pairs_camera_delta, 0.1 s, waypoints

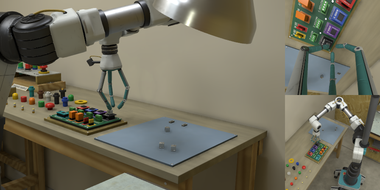R -108 41 1444, 5 96 28, 71 -24 66, 26, tips 0 -20 199, 17 10 199, -17 10 199. Base. Camera 418, 2 -98 -22

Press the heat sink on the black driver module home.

position x=+19 y=-6 z=-12 rotation rx=+0.2 ry=+9.8 rz=+3.1 grip=+1 thumb thumb_x=+0 thumb_y=+0 thumb_z=+0 index index_x=+0 index_y=+0 index_z=+0 middle middle_x=+0 middle_y=+0 middle_z=+0 | base forward=+0 left=+0 turn_left=+0.0
